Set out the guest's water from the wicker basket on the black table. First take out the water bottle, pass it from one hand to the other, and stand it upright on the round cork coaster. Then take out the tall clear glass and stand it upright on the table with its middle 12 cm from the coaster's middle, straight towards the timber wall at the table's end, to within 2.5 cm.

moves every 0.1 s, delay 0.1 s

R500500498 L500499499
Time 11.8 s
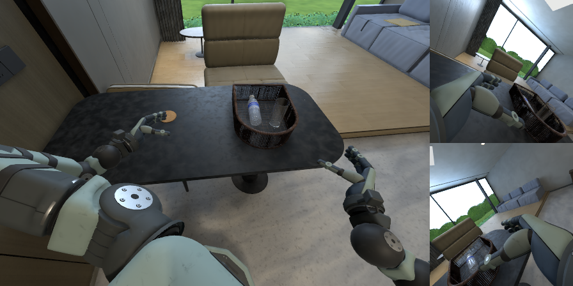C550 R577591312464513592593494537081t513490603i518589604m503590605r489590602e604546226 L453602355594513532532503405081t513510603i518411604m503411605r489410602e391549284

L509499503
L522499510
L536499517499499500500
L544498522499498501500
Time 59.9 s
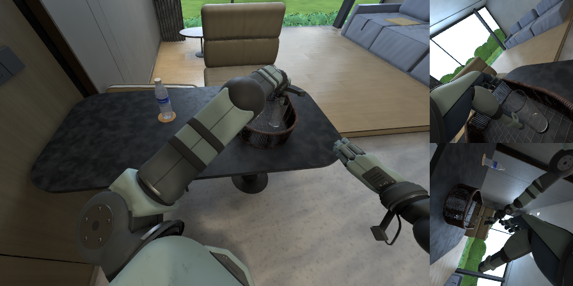C550 R585590310544546577425472560081t512489603i518589604m503590605r490590602e601534202 L571606404530593519462530413081t512510603i518411604m504411606r490410603e509551316

hold
hold
hold
L504511507
L509524514
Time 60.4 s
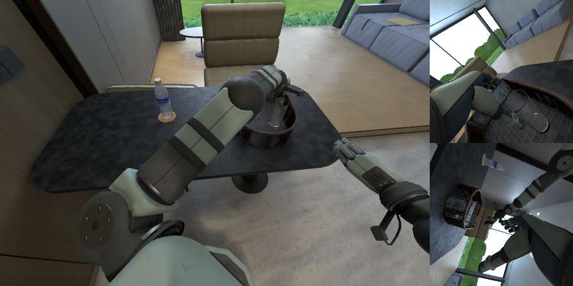C550 R585590310544546577425473560081t512489603i518589604m503590605r490590602e601534202 L571606405530593519462530413081t512510603i518411604m504411606r490410603e508551316

L507532513
L502530507
L500524501
L499518498
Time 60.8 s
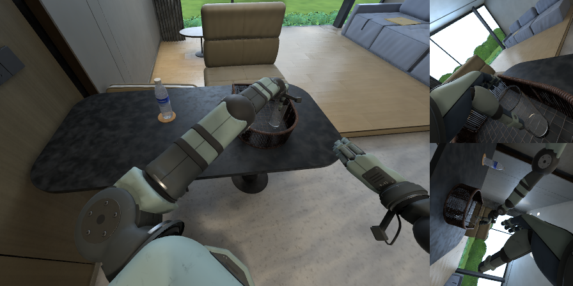C550 R585591309544546577425473560081t512489603i518589604m503590605r490590602e601534202 L574618409530593519462530412081t512510603i518411604m504411606r490410603e507566322

L498509498
hold
L498500499
hold
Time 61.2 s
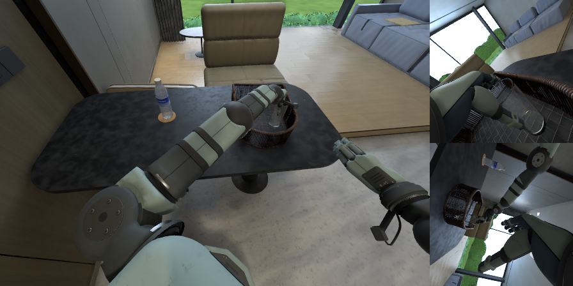C550 R585590309544546577425473560081t512489603i518589604m503590605r490590602e601534202 L574623410530593519462530413081t512510603i518411604m504411606r490410603e507570323

Lt500494502i500502501m500501500r500501500
Lt500491501i500505501m500504500r500505500
hold
Lm500504500
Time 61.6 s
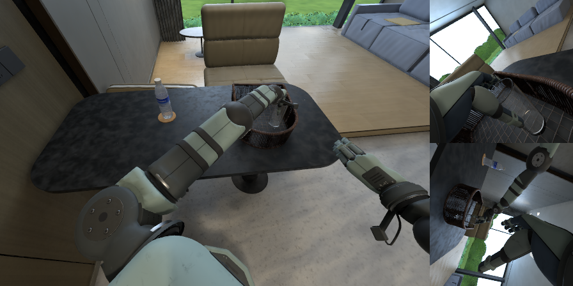C550 R585590310544546577425473560081t512489603i518589604m503590605r490590602e601534202 L574623410530593519462530413081t512506604i518413605m504412605r490412603e507570323

Lt500496500i500499500m500504500r500503499
Lt500495500m500504500r500503500
Lt500494500m500504500r500504500
Lm500505500r500505500
Lt500495500m500505500
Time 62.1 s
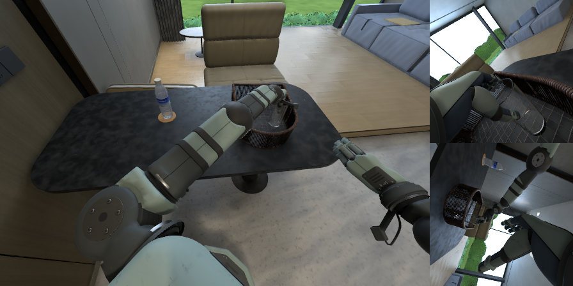C550 R585590310544546577425473560081t512489603i518589604m503590605r490590602e601534202 L574623410530593519462530413068t512497604i518413605m504419605r490419602e507570323

Lt500499500m500505500r500504500
Lm500505500r499505500
Lt501491500i499505501m500501500r499501500
Lt501475498i499513503m500505500
Lt503461492i499521503m500509499
L498496498t503460490i499522502m500512498
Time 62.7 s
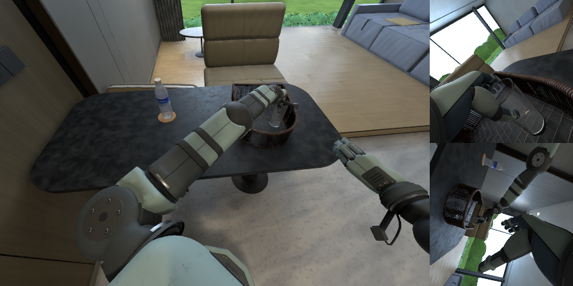C550 R585590310544546577425473560081t512489603i518589604m503590605r490590602e601534202 L574623410530593519462530413065t513496604i518415605m504423606r489424602e507570323

L497484497i499524502m500514498
L496468495r500501500
L495451493t503461489
L493444491i500521502
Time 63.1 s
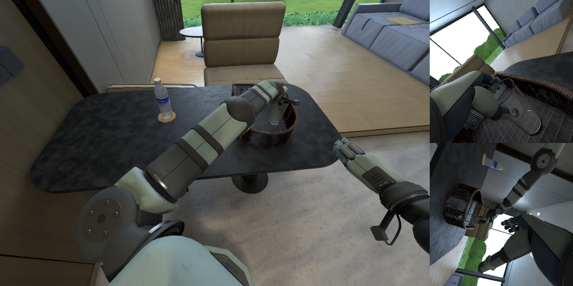C550 R585591309544546577425473560081t512489603i518589604m503590605r490590602e601534202 L574617409530593519462530412060t513493605i517418606m503423605r489423602e508563321

L488443491
L480448491
L467461490e492461482
L455472489500499500500e491462480
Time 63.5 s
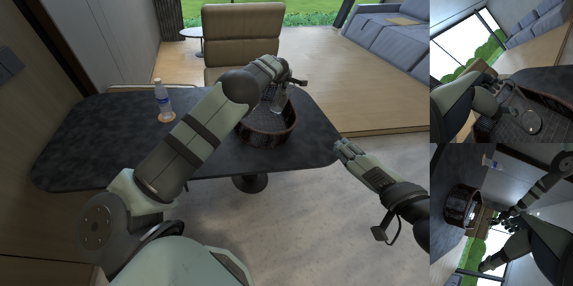C550 R585590309544546577425473560081t512489603i518589604m503590605r490590602e601534202 L570598406531593519462531413060t512492605i518417606m503423605r489424602e505546316

L447485489e487467483
L445493489500499501500e484472488
L443497491500498501500
L445497491
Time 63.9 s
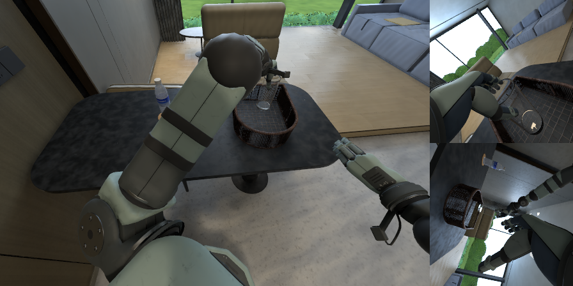C550 R585590310544546577425472560081t512489603i518589604m503590605r490590602e601534202 L551588402530593520463531412060t512492605i518417606m503423605r489424602e500530308

L445497490500499500500
L444497490500499500500
L444497490500498500500
L444496490
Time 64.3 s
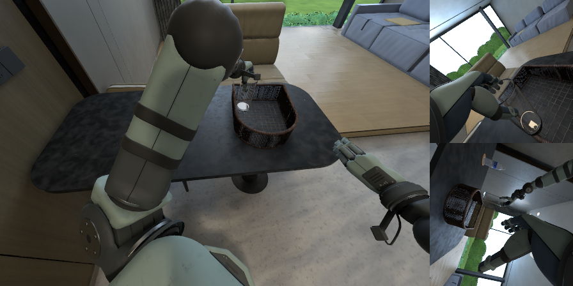C550 R585590310544546577425473560081t512489603i518589604m503590605r490590602e601534202 L525588398530593521466531411060t512492605i518417606m503423605r489424602e492521304

L445496490500499500500
L445497491500499500500
L445498491499498500500
L445498492499498500500
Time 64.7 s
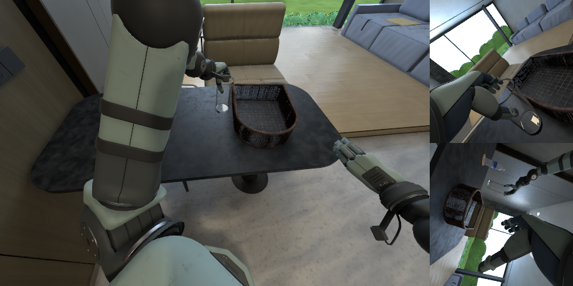C550 R585590310544546577425473560081t512489603i518589604m503590605r490590602e601534202 L502587394529593522468531411060t512492605i518417606m503423605r489424602e480515304

L445499493500498500500e473496504
L444500494500498500500e472497505
L444501495500497501500e471499506
L444502496500497500500e477503510
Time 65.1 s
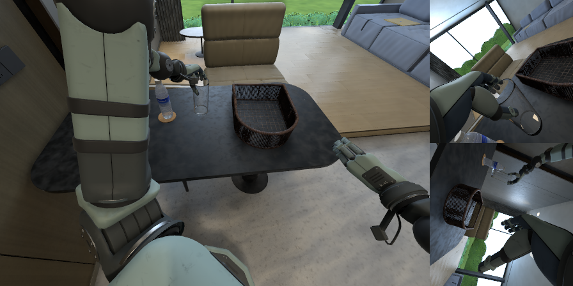C550 R585590310544546577425473560081t512489603i518589604m503590605r490590602e602534203 L479587391529593522471530409060t512492605i518417606m503423605r489424602e468513305

L445503497500496500500e480507513
L445505499500496500500e481510516
L446506500501496500500e476511515
L444507501500495500500e475514516
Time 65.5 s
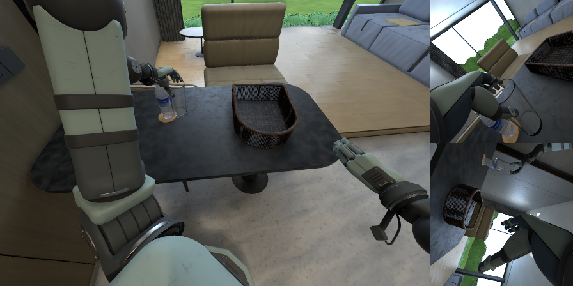C550 R586591310544546577425473560081t512489603i518589604m503590605r490590602e602534203 L456590390528593523475530408060t512492605i518417606m503423605r489424602e458515310

L444508503500494500500e475516517
L446509504500494500500e472517515
L447510506501494500500
L448511508501493500500e470521513
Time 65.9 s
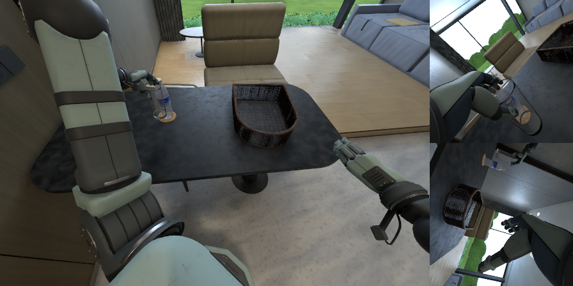C550 R586590310544546577425473560081t512489603i518589604m503590605r490590602e602534203 L432594392526593525482530406060t512492605i518417606m503423605r489424602e446521316

L448512511501492500500e475525516
L450513516500491500500e474526513
L456515524500489500500
L463516531501488500500
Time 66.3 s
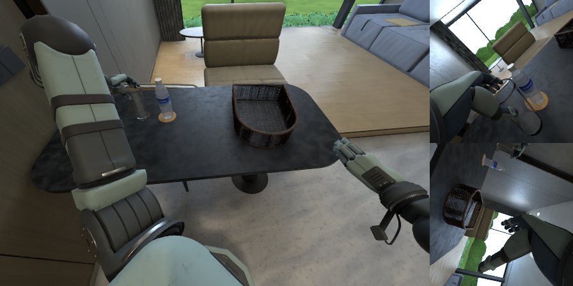C550 R586591310544546577425473560081t512489603i518589604m503590605r490590602e602534203 L413599396523593527491530405060t512492605i518417606m503423605r489424602e434531322

L478516539501487501500t502462489i498520502m501513499
L491517544501487501500
L500521540501488501500
L502526531501491500500
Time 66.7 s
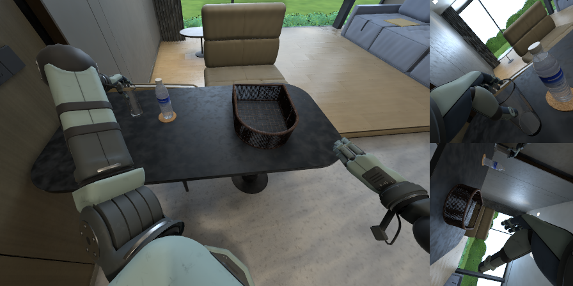C550 R586590310544546577425473560081t512489603i518589604m503590605r490590602e603534203 L400607411518593531507530405060t511492605i518417606m503422605r489424602e429543327

L502524517501495500500
L501520505500497500500
L501510499
hold
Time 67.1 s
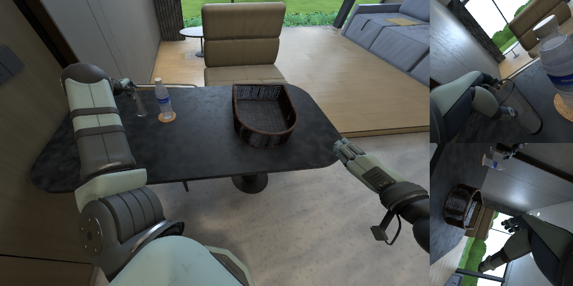C550 R586591310544546577425473560081t512489603i518589604m503590605r490590602e602534202 L399618422515593533518530406060t511492605i517417606m503422606r489424602e428552331

hold
Lt505462490m501514499
hold
hold
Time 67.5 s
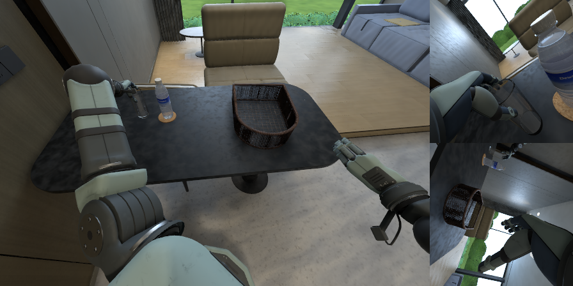C550 R586591310544546577425473560081t512489603i518589604m503590605r490590602e602534202 L399620422515593533518530406060t511492605i517417606m504422606r489424602e428552332

L501497498
L502497498
L502497498
hold
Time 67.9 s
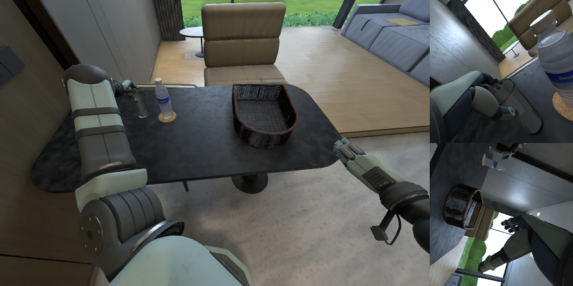C550 R586591310544546577425473560081t512489603i518589604m503590605r490590602e602534202 L400620422515593533518530406060t512492605i517417606m504422606r489424602e428552332

hold
L499505498501500499500
L498512497501500498500
L497514497500500498500
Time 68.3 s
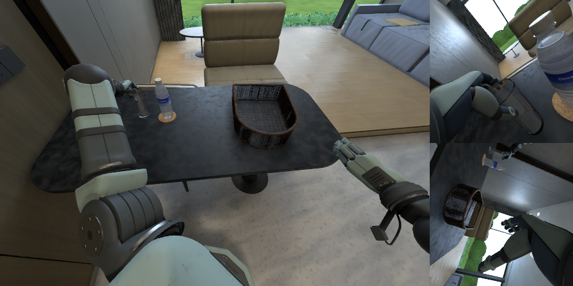C550 R586591310544546577425473560081t512489603i518589604m503590605r490590602e602534202 L400621422515593533518530406060t512492605i517417606m504422606r489424602e428553332

L498511497500500498500
L499505497
L500501497
hold
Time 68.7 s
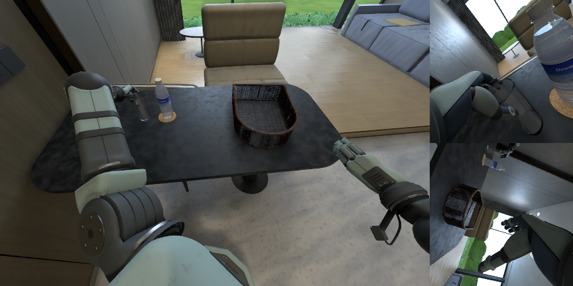C550 R586591310544546577425473560081t512489603i518589604m503590605r490590602e602534202 L399626422517593533519530407060t512492605i517417606m504422606r489424602e426557332

hold
L500502498t502471494i500515502m500511499
Lt501490499i500505501m500504500
Lt500501500i499500500m500499500
L500501498i499500500r500499500
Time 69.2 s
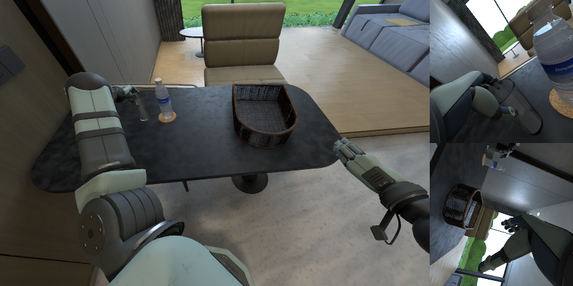C550 R586591310544546577425473560081t512489603i518589604m503590605r490590602e602534203 L399626422517593533519530407061t512492605i518416606m504422606r489424602e426557332

Lt500501500r500498500
Li500501500m500499500
Lt500502500i500499500m500497500r500496500
Lt501506499i500499500m500493500r500493500
L500500498t501509500i500498500m500490500r500491500
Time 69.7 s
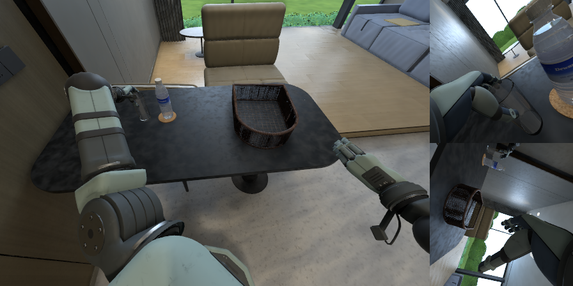C550 R586591310544546577425473560081t512489603i518589604m503590605r490590602e602534203 L399626422517593533519530407067t512495605i517413605m503419606r489422602e426557332

Lt501512499m500493499
Lt500512499r500494500
hold
hold
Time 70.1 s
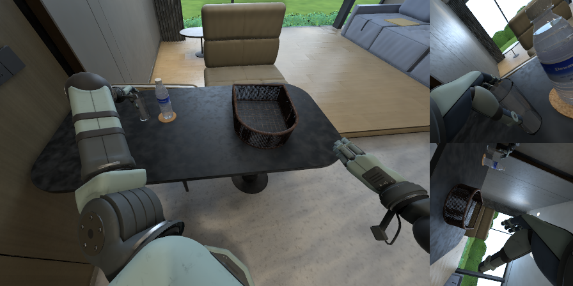C550 R586591310544546577425473560081t512489603i518589604m503590605r490590602e602534203 L399626422517593533519530407081t513505604i517409604m503410605r489413602e426557332

Lt500501500i501502501
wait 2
L500497498i500503501
L500486497
L501472496
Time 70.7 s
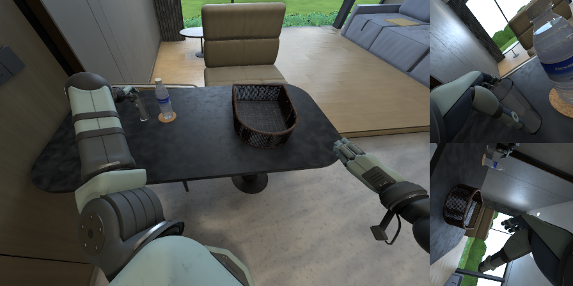C550 R586591310544546577425473560081t512489603i518589604m503590605r490590602e602534203 L399626422517593533519530406081t512511603i518410604m503410605r489410602e426557332

L501459492i499500500
L500452486
L498458475i500499499
L495469468
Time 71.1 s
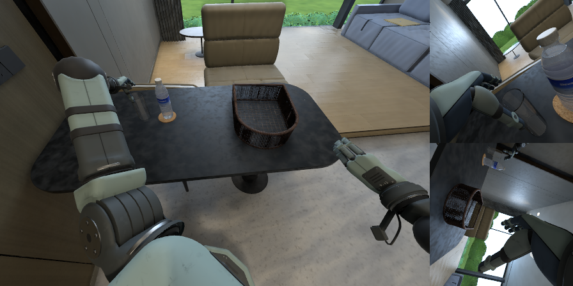C550 R586591310544546577425473560081t512489603i518589604m503590605r490590602e602534202 L399612419517593533519530407081t512511603i518412604m503410605r489410602e428546329

L495480471
L497486479i500499500
L499493489
hold
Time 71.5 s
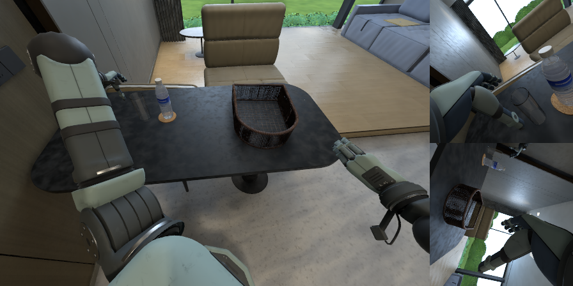C550 R586590310544546577425473560081t512489603i518589604m503590605r490590602e602534203 L397602409517593533520530407081t512511603i518412604m503410605r489410602e431535324

L500499498
hold
hold
hold
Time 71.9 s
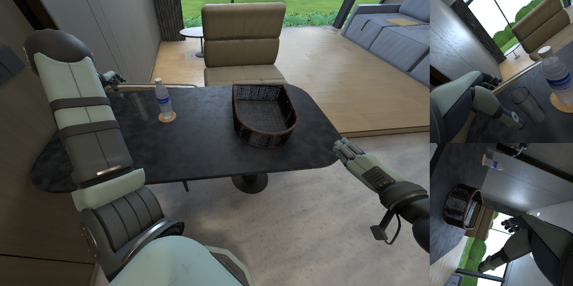C550 R586591310544546577425473560081t512489603i518589604m503590605r490590602e602534203 L397601407517593533519530406081t512511603i518411604m503410605r489410602e431534323

hold
hold
hold
hold
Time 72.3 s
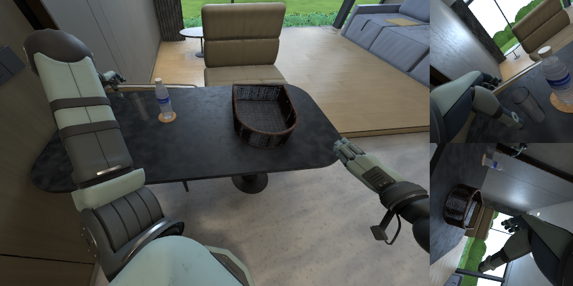C550 R586591310544546577425473560081t512489603i518589604m503590605r490590602e602534203 L397601407517593533519530406081t512511603i518411604m503410605r489410602e431534323

hold
hold
hold
hold
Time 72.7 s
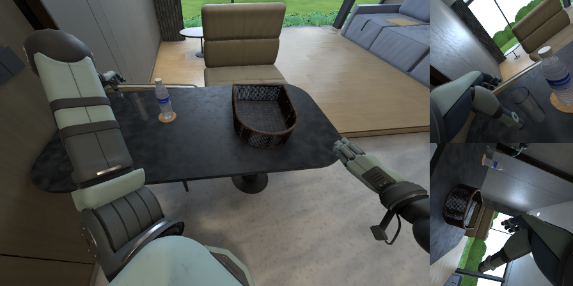C550 R586591310544546577425473560081t512489603i518589604m503590605r490590602e602534203 L397601407517593533519530406081t512511603i518411604m503410605r489410602e431534323

done
